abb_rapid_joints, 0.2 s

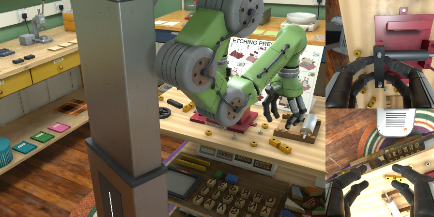R joints -4 -53 84 84 114 154 27, 346 -188 184, 0 0 -100, -3 100 0, 48, tips 18 -32 146, 18 32 147, -18 32 146, -18 -32 147. L joints -6 -34 69 74 125 142 -29, 401 156 125, -1 0 -100, 94 34 -1, 13, tips 19 13 146, 18 -16 146, -18 -15 146, -18 14 145. Torso joints 816. Base. Camera -522 -784 715, 51 74 -43, 81 -59 -4
T_ROB_R: MoveAbsJ [-3.9,-53.3,83.8,84.5,114.0,154.3,26.5], vmax, fine, tool0;
T_ROB_R: g_MoveTo 47.6;
T_ROB_R: Set_thumb [18.3,-31.7,146.4];
T_ROB_R: Set_index [18.4,31.9,146.6];
T_ROB_R: Set_middle [-18.4,31.9,146.5];
T_ROB_R: Set_ring [-18.4,-32.0,146.7];
T_ROB_L: MoveAbsJ [-5.8,-33.8,68.9,73.6,125.3,141.6,-29.1], vmax, fine, tool0;
T_ROB_L: g_MoveTo 12.8;
T_ROB_L: Set_thumb [18.6,12.7,145.7];
T_ROB_L: Set_index [18.4,-16.0,146.0];
T_ROB_L: Set_middle [-18.4,-14.6,145.6];
T_ROB_L: Set_ring [-18.4,14.3,145.1];
Set_torso [816.3];
Set_base [0.0,0.0,0.0];

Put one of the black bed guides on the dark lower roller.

T_ROB_R: g_MoveTo 48.1;
T_ROB_R: Set_thumb [18.3,-32.2,146.3];
T_ROB_R: Set_index [18.4,32.0,146.5];
T_ROB_R: Set_middle [-18.4,31.9,146.4];
T_ROB_R: Set_ring [-18.4,-31.9,146.6];
T_ROB_L: MoveAbsJ [-5.8,-33.2,67.6,73.8,126.1,140.5,-28.3], vmax, fine, tool0;
T_ROB_L: g_MoveTo 0.0;
T_ROB_L: Set_thumb [18.5,-19.2,125.8];
T_ROB_L: Set_index [18.4,29.9,112.2];
T_ROB_L: Set_middle [-18.4,29.3,113.7];
T_ROB_L: Set_ring [-18.4,-27.7,117.0];
Set_base [0.1,0.0,0.0];
